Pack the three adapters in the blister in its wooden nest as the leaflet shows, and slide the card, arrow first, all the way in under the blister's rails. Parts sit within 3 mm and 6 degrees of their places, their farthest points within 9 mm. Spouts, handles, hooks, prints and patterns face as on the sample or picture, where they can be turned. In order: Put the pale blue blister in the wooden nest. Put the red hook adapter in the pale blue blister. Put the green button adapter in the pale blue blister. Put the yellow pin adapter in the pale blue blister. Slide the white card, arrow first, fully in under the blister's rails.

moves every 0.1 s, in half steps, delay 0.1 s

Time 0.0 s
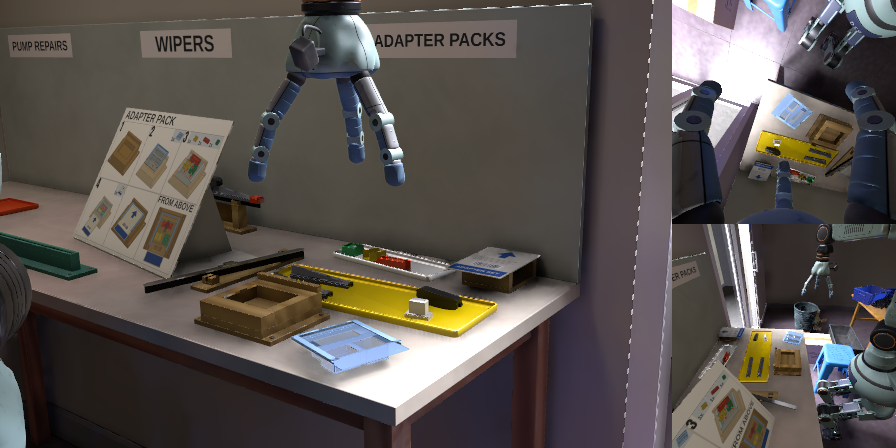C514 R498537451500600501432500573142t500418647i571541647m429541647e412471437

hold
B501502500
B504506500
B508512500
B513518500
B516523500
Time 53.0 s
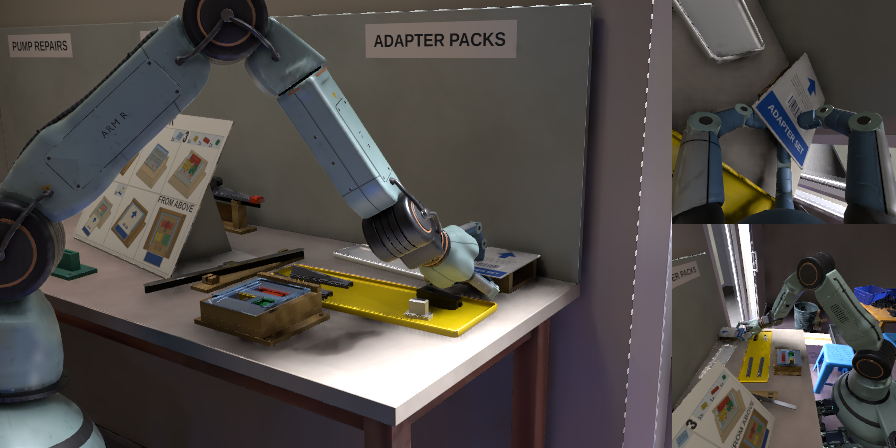C514 R552599547555547569582456464034t500475633i521512633m479512633e464500499

hold
Rt500505500i496497500m505498500
hold
Rt500505500i496497500m505497500
Rt500504500i495498500m505497500
Rt500503500i495498500m505497500
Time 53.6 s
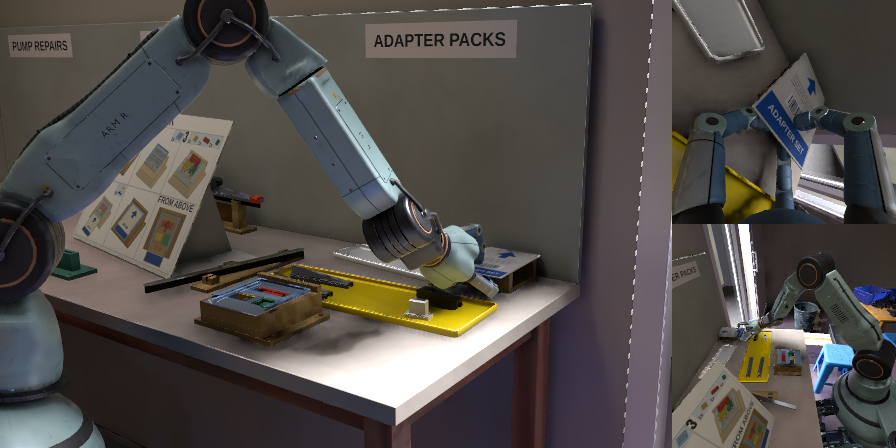C514 R552599547555547569582456464023t500481633i517510633m483510633e464500499

Rt500503500i495498500m505497500
Rt500504500i496497500m505497500
Rt500504500i496497500m505497500
Rt500505500i496497500m505497500
Rt500505500i499500500m505497500
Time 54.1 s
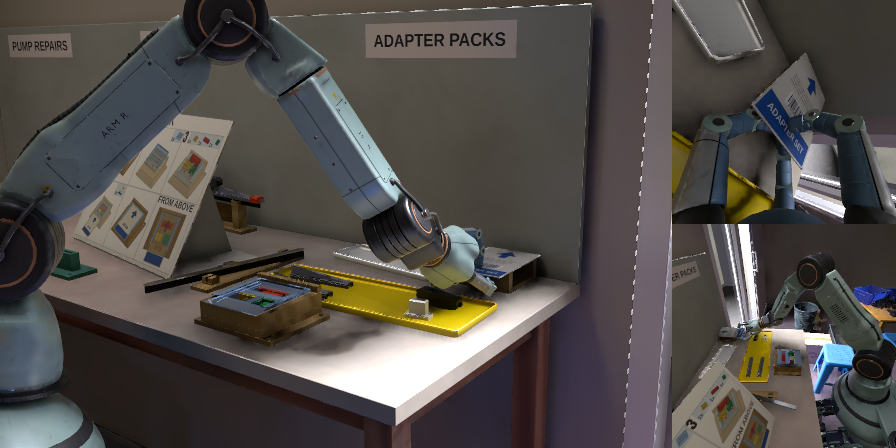C514 R552599547555547569582456464010t500486633i511506633m490505634e464500499

Rt500505500i500500499m506497499
Rt500506499
Rt500506499
Rt500502498i496498498m504498497
Rt500503496i492496495m507496494
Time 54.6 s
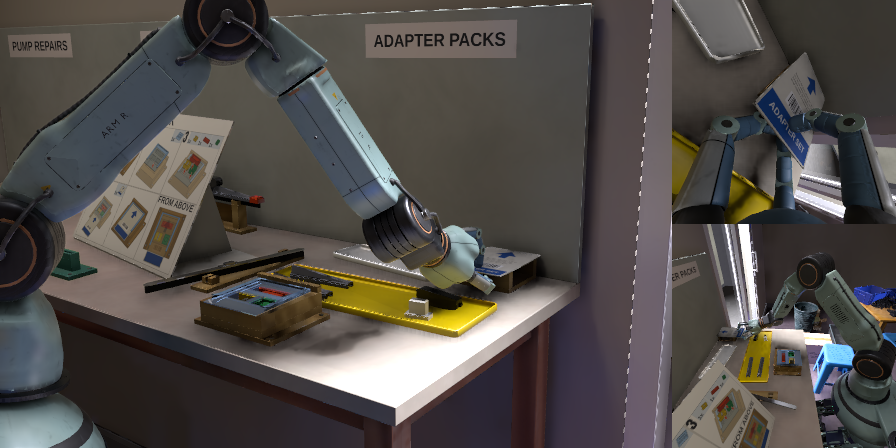C514 R552599547555547569582456464004t500493634i513507633m494504634e464500499

Rt500505495i489494493m510494491
Rt500506495
hold
hold
R499494497507500495500
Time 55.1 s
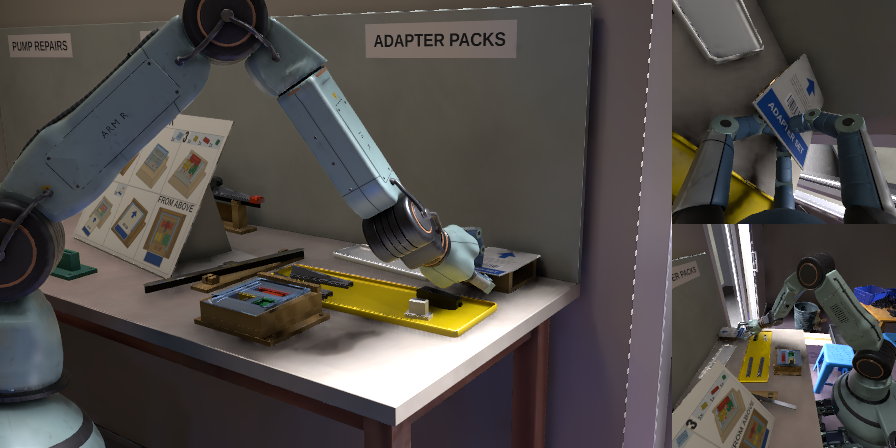C514 R552598547555547569582456464002t500493632i512506633m495503633e464500499

R496484496514500489500
R494474495522498482500
R491462491531498475500
R480446474533500474500
R465440453529500479500
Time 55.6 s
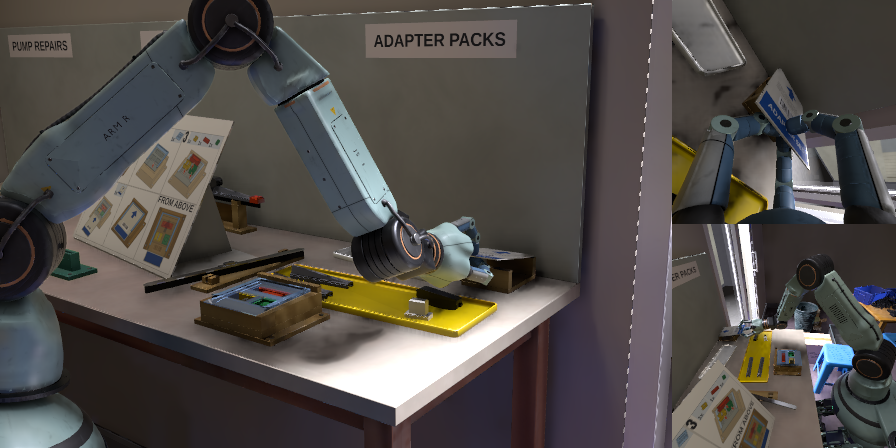C514 R551591545560524576575451456000t500493632i509505632m495503632e466502498

R454456432518500487500
R449478416
R445494409503498499500
R443498408
R441502408
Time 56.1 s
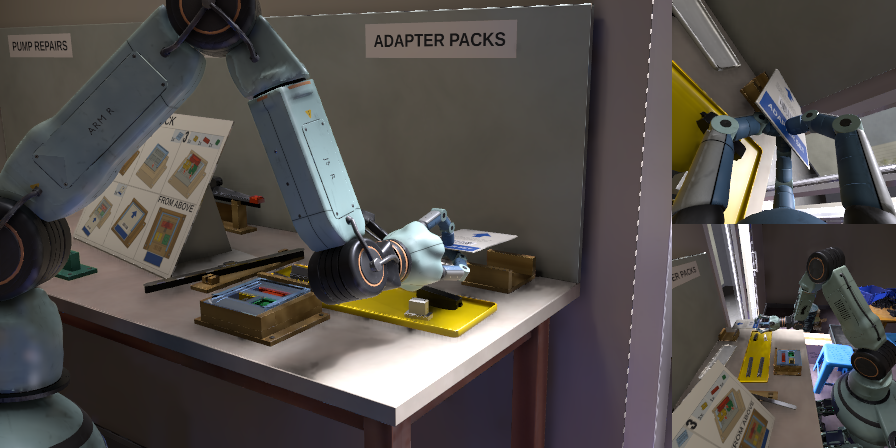C514 R537582524562511578571451450000t500493632i509505632m495503632e464497488

R441502408
R443500408501498503500
R443500408
R441502408
R441504408500498500500
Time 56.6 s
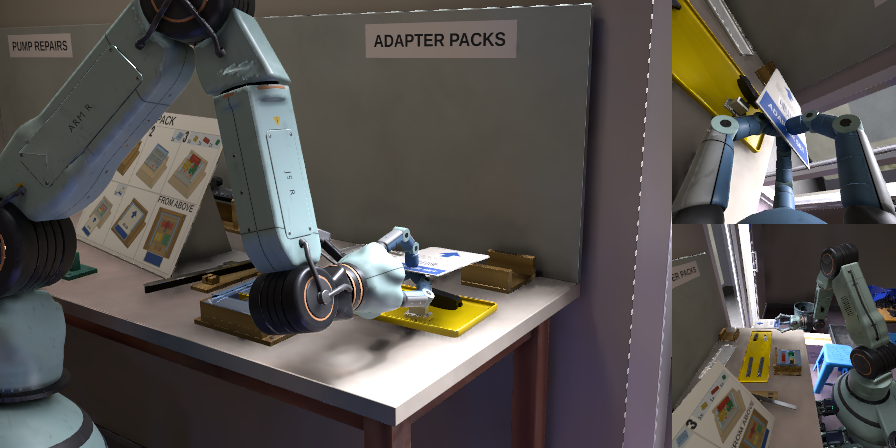C514 R522582499561511578572452450000t500493632i509505632m495503632e461494474

R440506411
R440508416
R440508423501498503500
R440512427
R440514432500498500500
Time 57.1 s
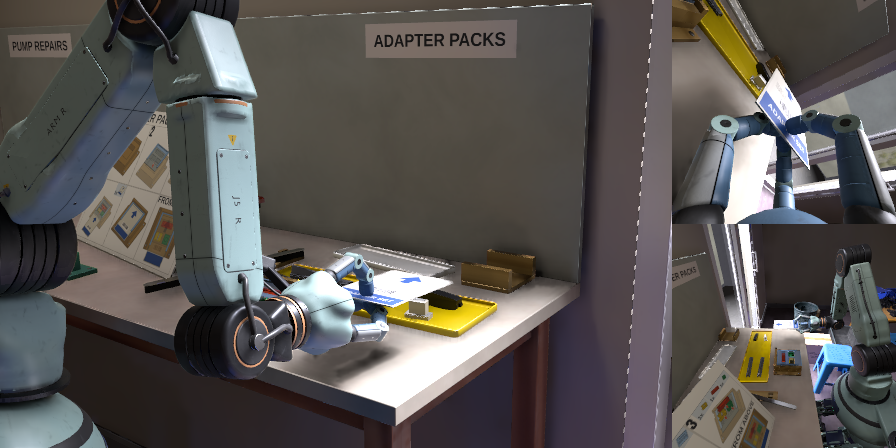C514 R506584476561511579573452450000t500493632i509505632m495503632e458494456

R440516434
R439518435
R436520436
R438520437
R440518441
